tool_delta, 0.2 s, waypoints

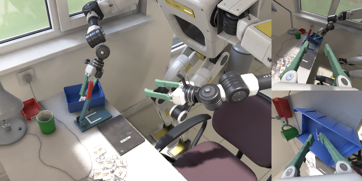R -247 986 1090, -40 80 -44, 54 59 60, 20. L 94 707 825, -75 34 57, 61 0 80, 60. Camera 1044, 2 66 75, 100 -3 0

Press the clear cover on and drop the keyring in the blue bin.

R501487469500500500500 L500500501
